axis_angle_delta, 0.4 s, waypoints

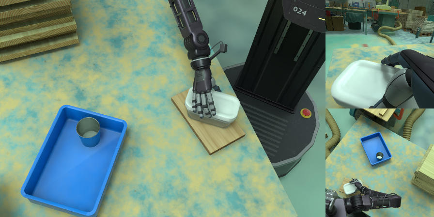R 295 -150 636, 9 64 -77, 98 10 20, 81, tips 9 -11 102, 18 95 102, 2 97 105, -13 114 89, -32 105 70. Camera 993 -64 1719, -47 -18 -86, -43 90 5

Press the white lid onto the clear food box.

position: 0.5 0.0 -0.1; rotation: -0.55 0.83 -0.03 0.9; gripper: 7.9; thumb: 0.0 0.8 0.2; index: 0.0 -0.1 0.1; middle: 0.1 -0.6 0.2; ring: 0.0 0.0 0.0; little: 0.0 0.0 0.0
